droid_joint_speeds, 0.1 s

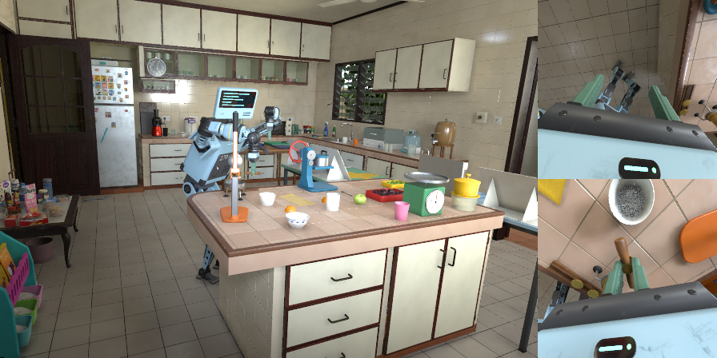R joints -23 136 40 74 121 -79 -4, 582 -417 183, 1 -1 -100, 33 -94 1, 17. L joints 153 54 -82 123 -52 107 -74, 340 232 321, 0 0 -100, 51 -86 0, 79. Torso joints 384. Base. Camera 1635 -2233 603, -45 87 -21, 88 47 3

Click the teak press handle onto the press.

[0.60, -0.27, -0.01, 0.49, 0.05, -0.36, 0.21, 1.00, 0.00, 0.00, 0.00, 0.00, 0.00, 0.00, 0.00, 0.28, 0.000, 0.000, 0.000, 0.00]
